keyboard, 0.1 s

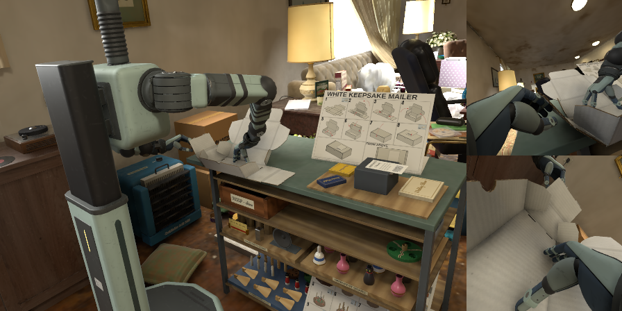R -10 552 1388, -1 100 3, -61 -3 79, 81, tips 13 -14 102, 18 87 105, 2 94 103, -11 91 102. L -226 489 1459, 85 52 -12, -45 58 -68, 10, tips 13 -28 105, 18 -50 105, 3 -51 106, -11 -51 102. Base. Camera 1283, -3 35 94, 100 9 0

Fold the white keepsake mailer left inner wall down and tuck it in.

R> x3 thumb 0 -1 -1 index 0 1 0 L> d3 r3 i2 e3 x1
